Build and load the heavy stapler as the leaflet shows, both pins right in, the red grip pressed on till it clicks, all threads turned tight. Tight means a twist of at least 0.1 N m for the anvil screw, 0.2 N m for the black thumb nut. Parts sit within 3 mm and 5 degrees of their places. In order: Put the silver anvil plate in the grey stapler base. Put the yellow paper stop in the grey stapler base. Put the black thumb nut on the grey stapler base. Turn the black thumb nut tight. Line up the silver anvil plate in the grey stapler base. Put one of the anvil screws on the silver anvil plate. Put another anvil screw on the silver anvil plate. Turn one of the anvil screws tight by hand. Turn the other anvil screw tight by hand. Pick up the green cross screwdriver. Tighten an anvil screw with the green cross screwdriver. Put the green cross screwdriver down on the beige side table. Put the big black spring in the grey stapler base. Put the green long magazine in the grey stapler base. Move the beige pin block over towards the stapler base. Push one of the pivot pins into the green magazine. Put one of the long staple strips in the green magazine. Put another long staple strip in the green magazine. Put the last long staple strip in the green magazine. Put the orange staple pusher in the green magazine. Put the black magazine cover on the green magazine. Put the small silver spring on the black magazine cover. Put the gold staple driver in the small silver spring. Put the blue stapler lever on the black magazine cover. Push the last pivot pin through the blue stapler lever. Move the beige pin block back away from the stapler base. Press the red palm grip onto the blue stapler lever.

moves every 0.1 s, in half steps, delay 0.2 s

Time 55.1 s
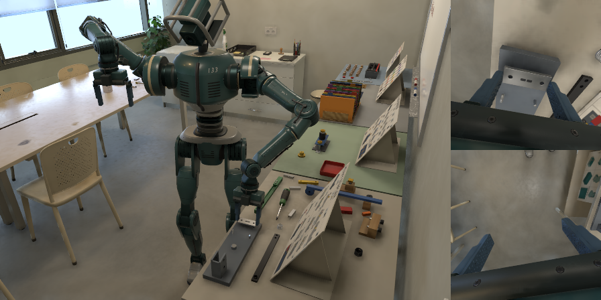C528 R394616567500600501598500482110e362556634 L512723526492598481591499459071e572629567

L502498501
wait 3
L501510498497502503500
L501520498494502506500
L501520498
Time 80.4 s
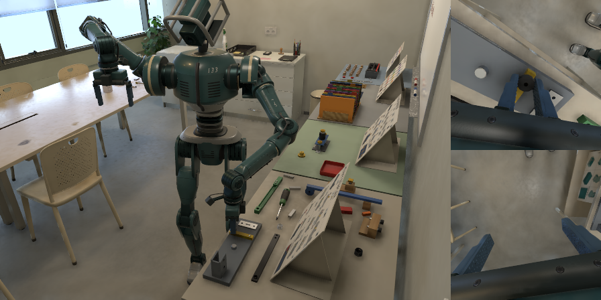C528 R394616567500600501598500482110e362556634 L498723514498600499508501600025e552646564

hold
hold
hold
hold
hold
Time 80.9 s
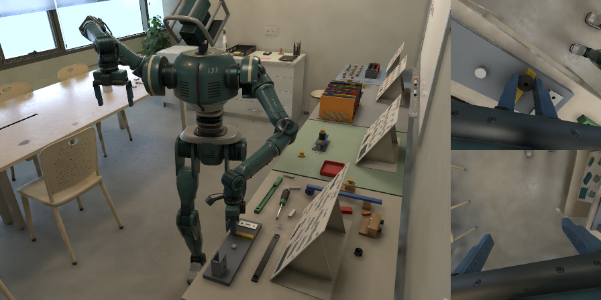C528 R394616567500600501598500482110e362556634 L498723514498600499508501600025e552646564

L499504502
L499506502
L499510502
hold
hold
L500508500
L499508502
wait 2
L499508504
L501508504
L503508503
hold
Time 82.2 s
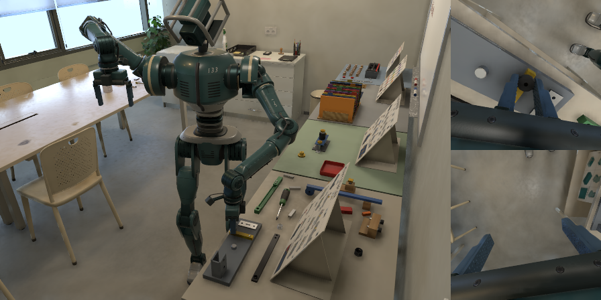C528 R394616567500600501598500482110e362556634 L498723514498600499508501600025e552646564

L502508501
L502508501501500498500
L503508499
hold
